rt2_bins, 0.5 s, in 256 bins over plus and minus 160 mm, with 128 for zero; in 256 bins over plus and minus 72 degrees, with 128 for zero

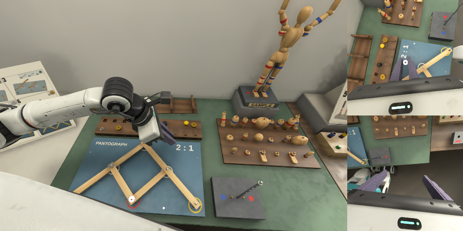R 280 -342 300, 0 0 -100, 0 -100 0, 128. L 398 105 123, 24 -38 -90, -85 -52 -1, 16. Base. Head 16 50. Camera 144 21 565, 62 18 -76, 28 -96 0

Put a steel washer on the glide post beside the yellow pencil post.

0 128 128 128 128 128 128 0 69 120 104 129 128 106 254 128 128 128 128 128
